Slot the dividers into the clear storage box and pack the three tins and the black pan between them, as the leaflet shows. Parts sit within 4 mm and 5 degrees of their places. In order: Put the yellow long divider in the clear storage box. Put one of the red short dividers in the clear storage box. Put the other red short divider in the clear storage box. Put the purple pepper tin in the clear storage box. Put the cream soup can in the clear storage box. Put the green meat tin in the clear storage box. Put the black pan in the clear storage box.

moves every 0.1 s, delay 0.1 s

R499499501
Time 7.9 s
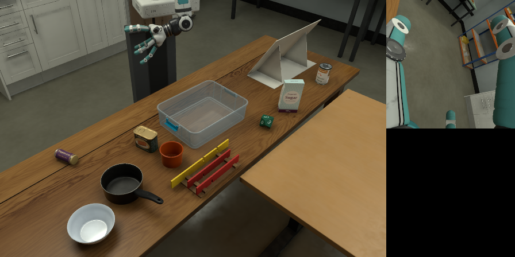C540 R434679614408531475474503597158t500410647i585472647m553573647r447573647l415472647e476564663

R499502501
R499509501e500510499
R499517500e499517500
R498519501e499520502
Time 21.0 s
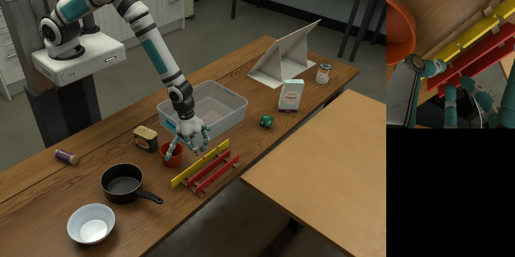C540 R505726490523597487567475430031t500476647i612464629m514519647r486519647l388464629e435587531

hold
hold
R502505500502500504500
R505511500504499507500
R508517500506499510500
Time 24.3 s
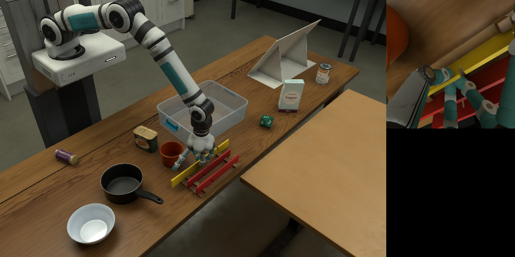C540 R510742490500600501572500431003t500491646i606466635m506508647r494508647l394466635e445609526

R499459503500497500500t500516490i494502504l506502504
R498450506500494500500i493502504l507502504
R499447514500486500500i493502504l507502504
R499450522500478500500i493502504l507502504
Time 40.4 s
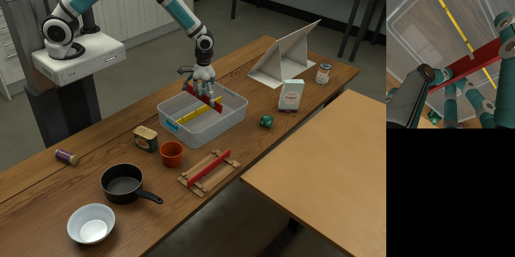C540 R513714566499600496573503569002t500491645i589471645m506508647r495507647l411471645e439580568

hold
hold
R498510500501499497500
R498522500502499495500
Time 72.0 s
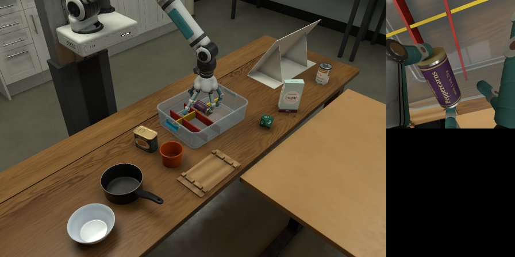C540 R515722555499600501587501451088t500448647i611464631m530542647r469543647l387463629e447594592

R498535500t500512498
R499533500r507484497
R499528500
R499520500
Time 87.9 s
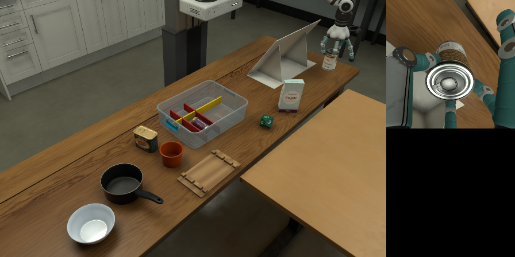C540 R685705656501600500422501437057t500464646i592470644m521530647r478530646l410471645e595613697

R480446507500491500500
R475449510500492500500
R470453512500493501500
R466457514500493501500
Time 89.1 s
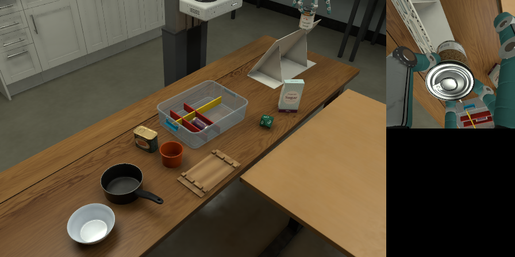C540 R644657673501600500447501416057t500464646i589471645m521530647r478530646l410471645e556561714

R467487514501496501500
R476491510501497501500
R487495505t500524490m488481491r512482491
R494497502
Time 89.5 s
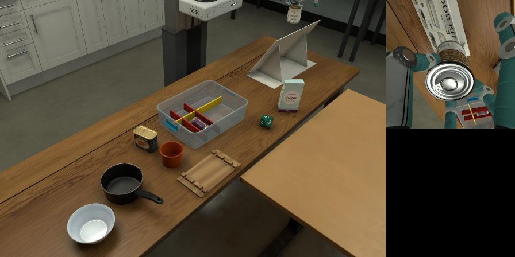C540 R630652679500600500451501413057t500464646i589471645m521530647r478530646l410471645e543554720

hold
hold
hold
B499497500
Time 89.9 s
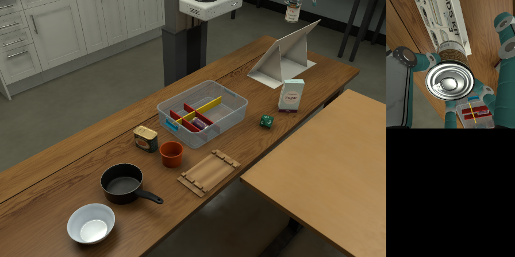C540 R629652680500600501452500413057t500464646i589471645m522530646r479530646l410471645e542554721

B499491500
B498485500
B497479500
B495472500
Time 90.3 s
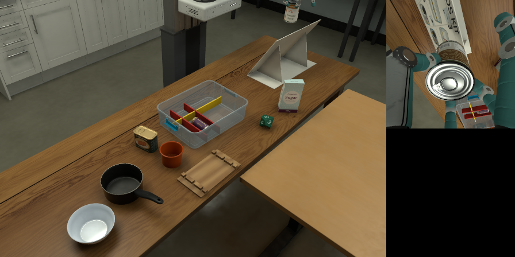C540 R627652678500600501451500413057t500464646i589471645m522529646r479530646l410471645e540554718

B494466501
R498498500 B493461501
B493456500
B492451500
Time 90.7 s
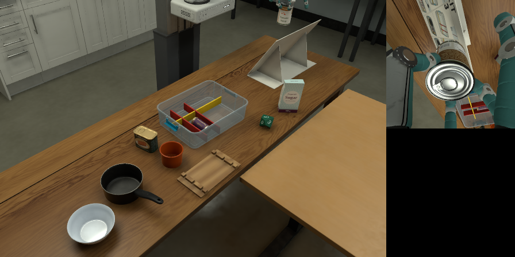C540 R615652670500600501452500413057t500464646i589471645m522529646r479530646l410471645e528554710

B492446501
B491442501
B490439500
B489436500
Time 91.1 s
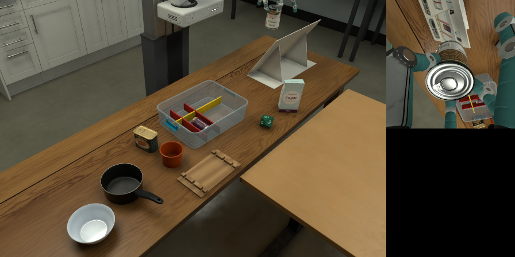C540 R597652656500600501452500412057t500464646i589471645m522529646r479530646l410471645e510554697

B489433501
B489431501
B488430500
B488429500
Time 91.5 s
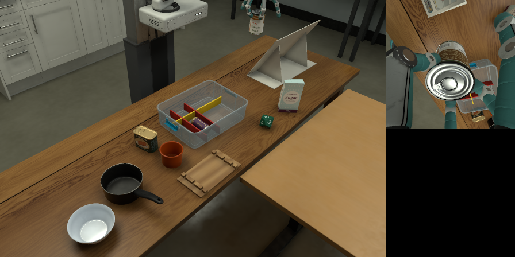C540 R575652639500600501452500412057t500464646i589471645m522529646r479530646l410471645e488554680

B488428501
B489428501
B489429501
B489430501
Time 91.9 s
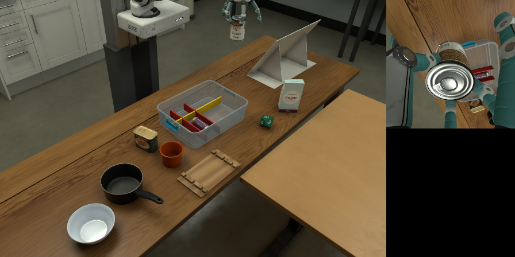C540 R550652621500600501452500412057t500464646i589471645m522529646r479530646l410471645e463554661

B489432500
B489435500
B489438501
B490442501
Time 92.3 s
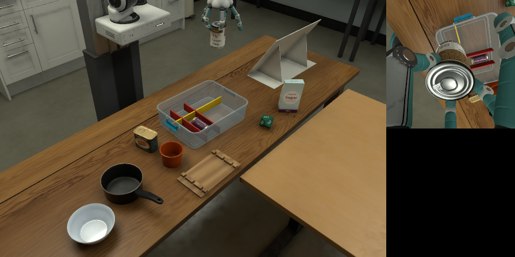C540 R527652603500600501452501412057t500464646i589471645m522530646r479530646l410471645e440554643

B491446500
B492450500
B493454501
B494459501
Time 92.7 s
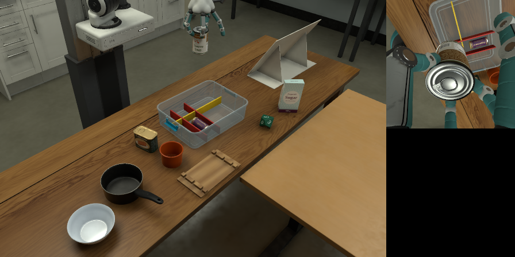C540 R508652589500600501452501412057t500464646i589471645m522530646r479530646l410471645e421554629

B494465500
B495471500
B496477500
B497483500
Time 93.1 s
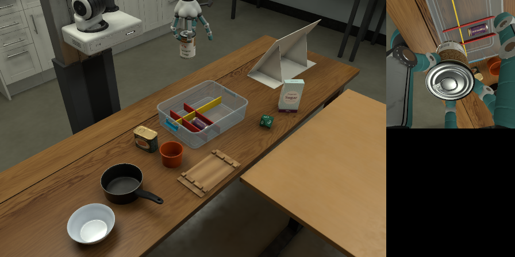C540 R495652579500600501452501412057t500464646i589471645m522530646r479530646l410471645e408554620

B498490500
hold
hold
hold
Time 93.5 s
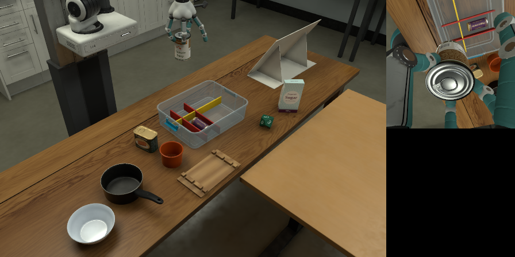C540 R491652576500600501452501412057t500464646i589471645m522530646r479530646l410471645e404554617

hold
hold
R497509499r511481491
R497522499
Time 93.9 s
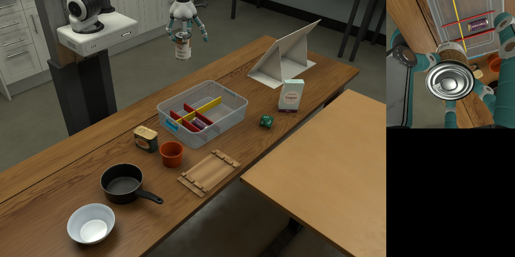C540 R492652577500600501452500412057t500464646i589471645m522530646r479530646l410471645e404554617

R497534499
R497540499
R496545499500499500500
R495547498
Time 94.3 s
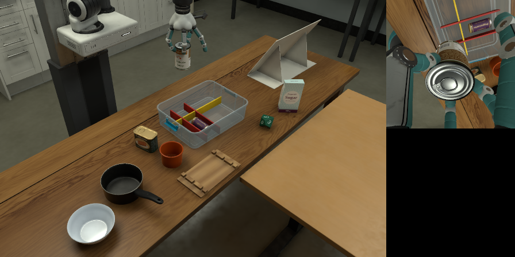C540 R491665576499600501452500412057t500464646i589471645m522529646r478529646l410471645e409556614

R495548498
R496547498
R496544499
R496539499
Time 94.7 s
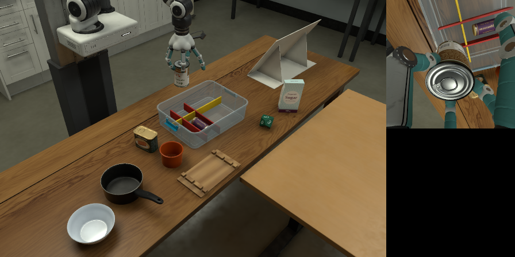C540 R490687576499600501453500412057t500464646i589471645m522529646r478529646l410471645e418561610

R496530500
R497520500
R498509500
R499502499
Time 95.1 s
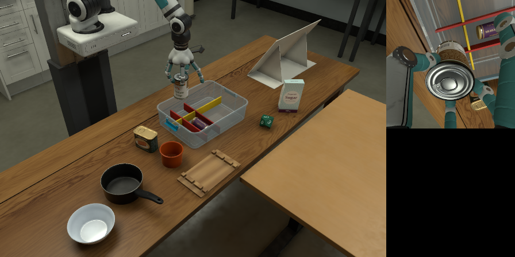C540 R489701575499600501453500412057t500464646i589471645m522529646r478529646l410471645e425565606

hold
hold
R501510500
R503523499
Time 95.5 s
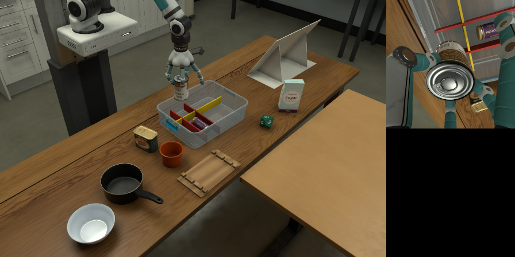C540 R489702575499600501453500412057t500464646i589471645m522529646r478529646l410471645e425566606

R502533499
R499535499
R498535500
R498533500
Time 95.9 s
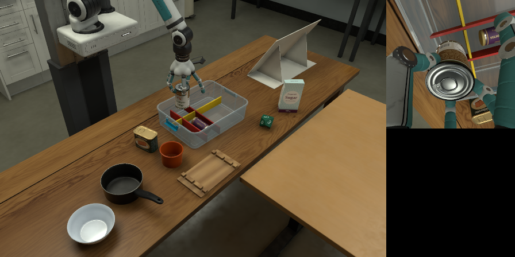C540 R490715575499600501453500412057t500464646i589471645m522529646r478529646l410471645e433573602

R499527501
R499519500
R498512500
R498507500
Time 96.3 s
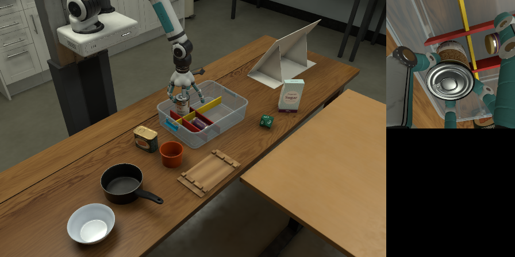C540 R490727575499600501453500412057t500464646i589471645m522529646r478529646l410471645e439580599

hold
hold
R499498500
hold
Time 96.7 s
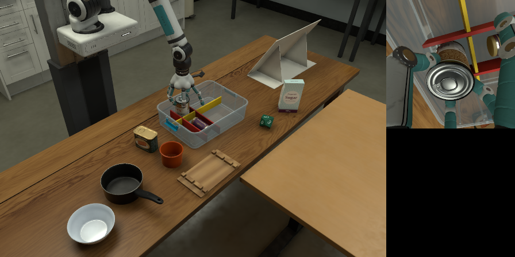C540 R490730575499600501453500412057t500464646i589471645m522529646r478529646l410471645e440581599

R499499500t500518493m491486494r509486493
Rt500506498m497495498r503495498
Rt500499500m500501500r499500500
hold
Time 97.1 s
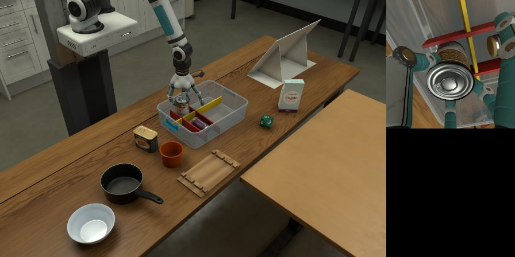C540 R490730575500600501453500412058t500463646i589471645m522530647r478530646l410471645e441581598

Rm501500500r500501500
Rt500499500m501500500
Rt500497500m502502500r499502500
R499498500500501500500t500493500i508497496m505506500r496505500l492498496
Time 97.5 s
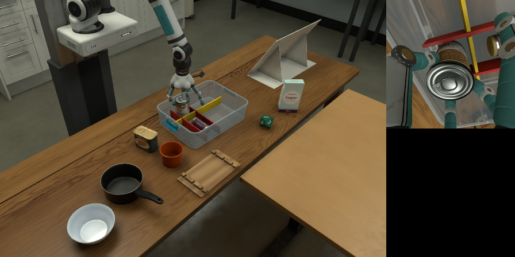C540 R490730575500600501453500412062t500461647i589471645m523531647r477532646l410471645e441581599

Rt500493500i513496492m505507500r495507500l487496492
R498499500i513496492m503505500r497505500l487496492
Ri512496492l487496491
Ri509497494l490497493
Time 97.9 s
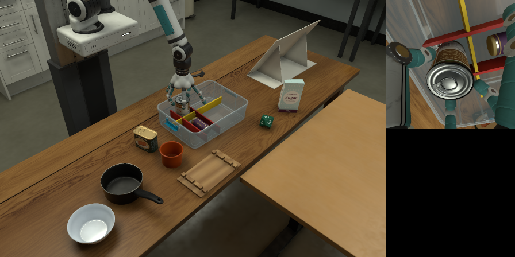C540 R490730575499600501452500412077t500454647i600468639m527538647r473537647l400468639e440581599

R499499500i507497494l492497493
Ri506498495
Rl498499498
Rl498499498
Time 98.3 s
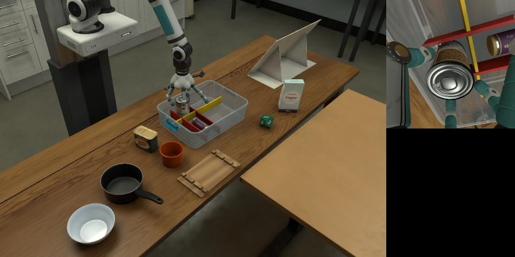C540 R490730575499600501452500412078t500453647i610464632m527538647r473538647l390464632e440581599

hold
Rl497499497
hold
hold
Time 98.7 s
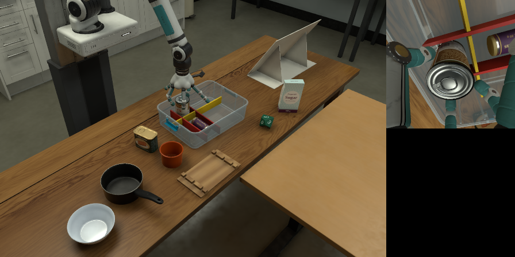C540 R490730575499600501452500412078t500453647i613464629m527538647r473538647l390464632e441581599

hold
hold
hold
hold
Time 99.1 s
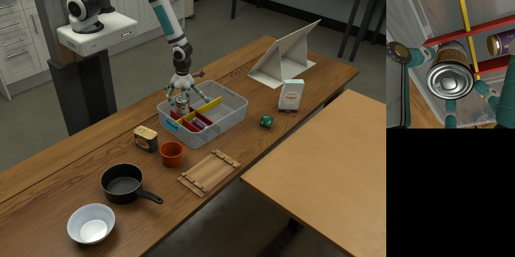C540 R490730575499600501452500412078t500453647i613464629m527538647r473538647l389464631e441581599

hold
R499486500t500499500m501501500r499501500
R497474498499501499500t500495500m503503500r497504500
R489469489497509495500t500492500m505506500r495506500
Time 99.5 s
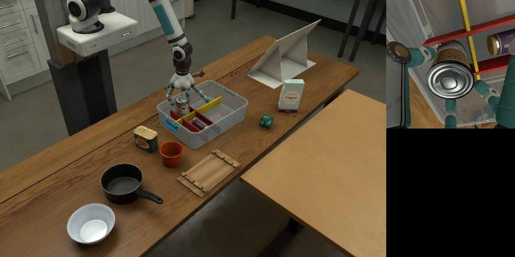C540 R490728575499600501452500412078t500453647i613464629m528538647r473538647l389464631e440580599

R479473477496518491500t500490500m506508500r494508500
R470482465495527487500t500489500m507509500r493509500
R464491458494533486500t500489500m507510500r493509500
R460493455496536489500t500490500m506509500r494509500
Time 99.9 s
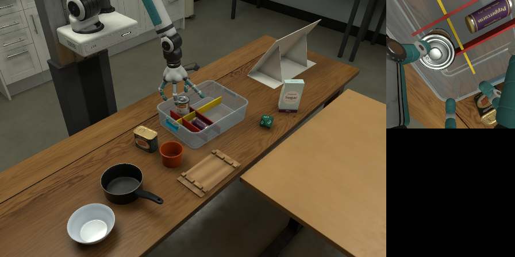C540 R483717566511599494433503426099t500442647i613464629m534546647r466546647l389464631e428570599

R459492454499538492500r496506500
R457494453501539494500
R457499453502538495500
R461503457502534495500
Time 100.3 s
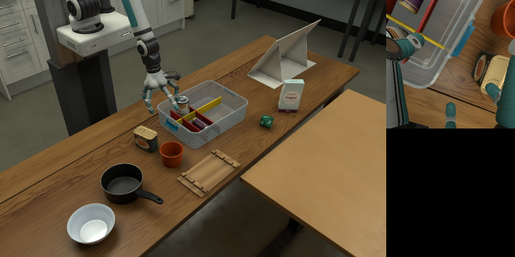C540 R467714546518597483405513472119t500432647i613464629m539555647r461555647l389464631e417566593

R466505462502530496500
R473506471502523498500
R481505480501516499500
R490502490500509499500
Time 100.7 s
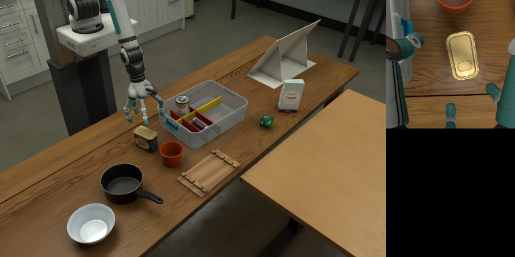C540 R453716530516597480403519516119t500432647i613464629m540555647r460555647l389464631e412568585

R496500497
hold
hold
hold
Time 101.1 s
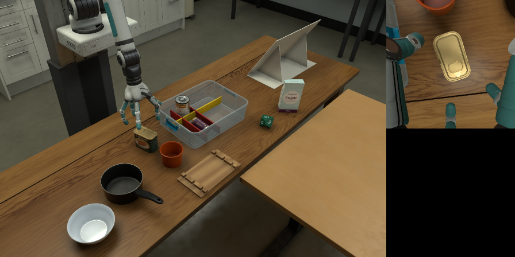C540 R450717527515597479405520523119t500432647i613464629m540555647r460555647l389464631e411569583

hold
hold
hold
R499503498504499500500
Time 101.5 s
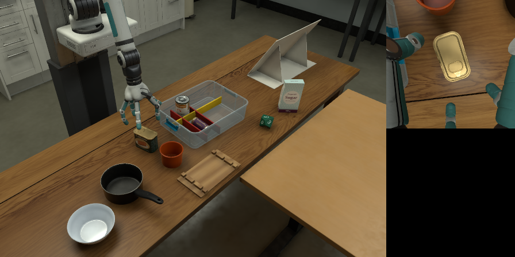C540 R450717527515597478405520523119t500432647i613464629m540555647r460555647l389464631e411569583

R500508496509499501500
R502513494514499501500
R504515493517499500500
R504516493519498500500
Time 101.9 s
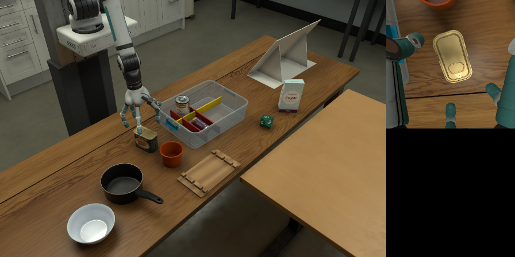C540 R451721526513599490404516524119t500432647i613464629m540555647r460555647l389464631e412573578

R503517493518498500500
R502519495514499500500
R501519497510499500500
R500520499506500500500
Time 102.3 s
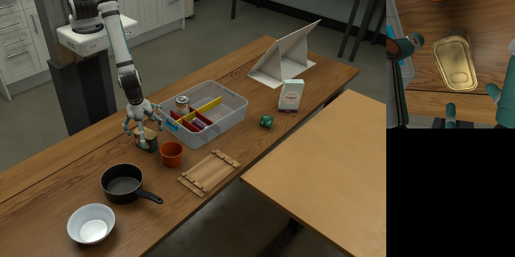C540 R453728523513598515404509525119t500432647i613464629m540555647r460555647l389464631e415585567

R499519499502500500500
R499512501
hold
hold
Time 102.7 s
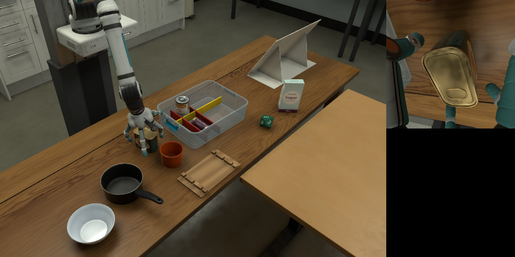C540 R453736523512597521403507525119t500432647i613464629m540555647r460555647l389464631e416592562

hold
hold
hold
hold
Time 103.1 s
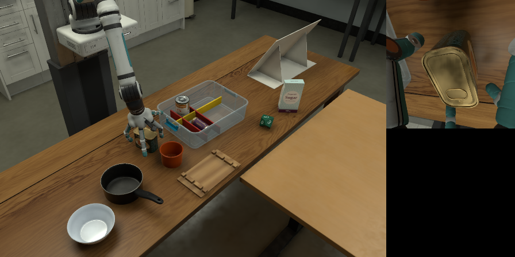C540 R453736523512597520403507525119t500432647i613464629m540555647r460555647l389464631e416592562

R500499500
hold
hold
hold
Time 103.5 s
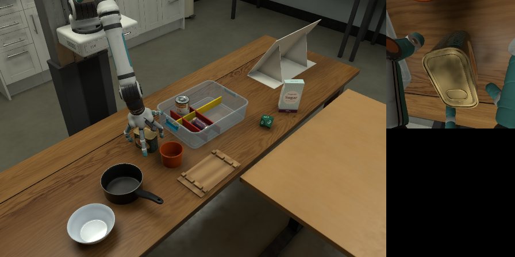C540 R453736523512597520403507525119t500432647i613464629m540555647r460555647l389464631e416592562

hold
hold
hold
hold
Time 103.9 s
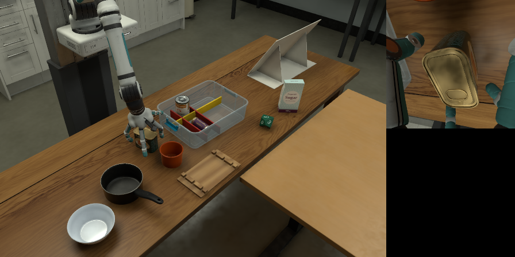C540 R453736523512597520403507525119t500432647i613464629m540555647r460555647l389464631e416592562

Rt500503500r500499500
Rt500507500m498497500r502497500
Rr503496500
Rt500503500m498497500r503496500
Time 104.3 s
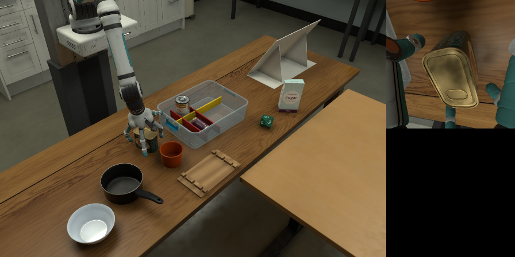C540 R453736523512597520403507525116t500435647i613464629m539554647r461554647l389464631e416592562

Rm498497500r503496500
Rm498497500r503496500
Rt500501500m498497500r503496500
Rt500502500m498496500r503496500
